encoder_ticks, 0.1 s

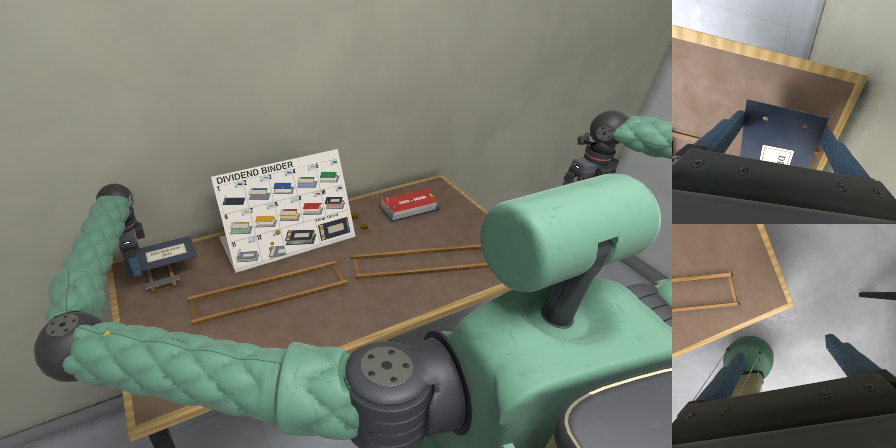R joints 3 109 1 123 108 -84 31, 550 -526 289, 0 0 -100, 0 -100 0, 110. L joints 81 66 -84 72 87 -87 106, 832 704 90, 0 1 -100, 99 17 0, 104. Torso joints 579. Base. Camera -267 434 996, 75 -23 -61, -28 -96 2
2086,3283,2060,3444,3276,1098,2405,110,2970,2795,1095,2867,3035,1063,3255,104,579,0,0,2048

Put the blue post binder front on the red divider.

2082,3284,2063,3443,3277,1099,2404,110,2951,2862,1107,3008,3039,1061,3329,98,579,0,0,2048
